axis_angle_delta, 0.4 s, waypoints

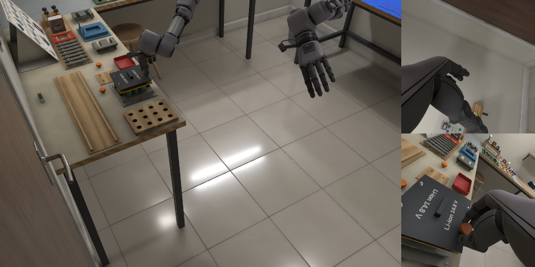R 259 -366 900, 0 0 -100, -78 -62 0, 21, tips 15 29 125, 22 65 126, 5 64 126, -12 43 56, -28 40 50. L 480 332 1119, 34 53 -78, -92 2 -39, 96, tips 15 12 123, 26 -105 124, 5 -106 125, -16 -106 122, -40 -102 103. Base. Camera 1427 305 1778, -68 -25 -69, -32 95 -2

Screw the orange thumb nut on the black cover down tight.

right position: 0.0 0.2 0.0; rotation: 0.00 -0.01 1.00 38.1; gripper: 2.5; thumb: 0.0 -0.3 0.0; index: 0.0 0.3 0.0; middle: 0.0 0.4 0.0; ring: 0.0 0.0 0.0; little: 0.0 -0.1 0.0
left position: 0.0 0.1 0.0
